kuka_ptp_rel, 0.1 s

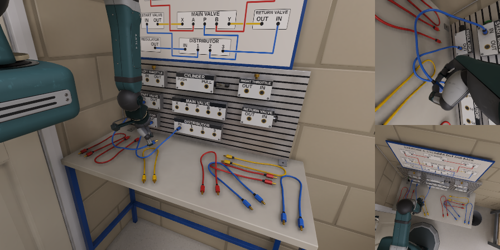R joints -9 65 118 -36 -41, 502 58 72, 13 -38 -91, 74 65 -16, 2, tips 17 34 107, 19 57 108, 7 45 63. Torso joints 787. Camera -61 -391 466, 82 42 -39, 47 -88 2

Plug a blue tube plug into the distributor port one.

PTP_REL {A1 0.53, A2 0.09, A3 -1.70, A4 2.93, A5 -4.10}
GRIP(0.0)
